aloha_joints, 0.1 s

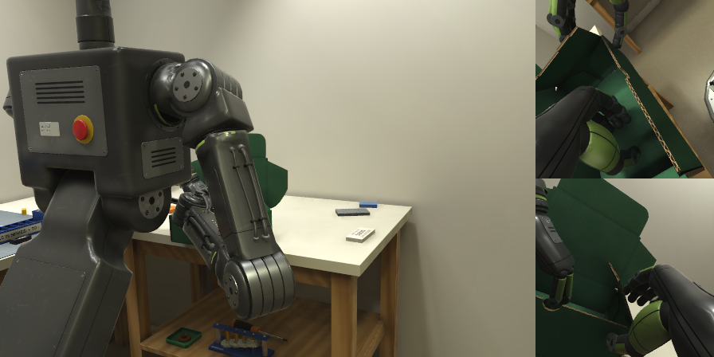R joints -18 28 -51 136 -68 -61 79, 331 -91 885, 68 11 -72, 73 -14 67, 56, tips 15 12 124, 20 85 125, 4 80 125, -12 82 122, -28 83 109. L joints 62 40 -88 110 73 -49 -25, 376 41 819, 9 4 -100, 1 100 4, 34, tips 15 -23 124, 21 -72 126, 4 -71 125, -12 -71 122, -27 -74 109. Torso joints 425. Base. Camera -601 -675 1184, 87 47 -18, 47 -88 -3
[1.085, 0.696, -1.536, 1.925, 1.282, -0.847, -0.428, 0.35, 0.015, -0.023, 0.124, 0.021, -0.072, 0.126, 0.004, -0.071, 0.125, -0.012, -0.071, 0.122, -0.027, -0.074, 0.109, -0.318, 0.485, -0.890, 2.372, -1.193, -1.059, 1.374, 0.58, 0.015, 0.012, 0.124, 0.020, 0.085, 0.125, 0.004, 0.080, 0.125, -0.012, 0.082, 0.122, -0.028, 0.083, 0.109, 0.425, 0.000, 0.000, 0.000]

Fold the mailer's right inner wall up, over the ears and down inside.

[1.078, 0.686, -1.550, 1.916, 1.265, -0.855, -0.422, 0.42, 0.015, -0.023, 0.124, 0.023, -0.083, 0.127, 0.004, -0.072, 0.126, -0.012, -0.071, 0.121, -0.027, -0.074, 0.109, -0.268, 0.518, -0.904, 2.392, -1.040, -1.052, 1.196, 0.57, 0.015, 0.012, 0.124, 0.022, 0.083, 0.125, 0.004, 0.081, 0.125, -0.012, 0.082, 0.122, -0.028, 0.084, 0.110, 0.425, 0.000, 0.000, 0.000]
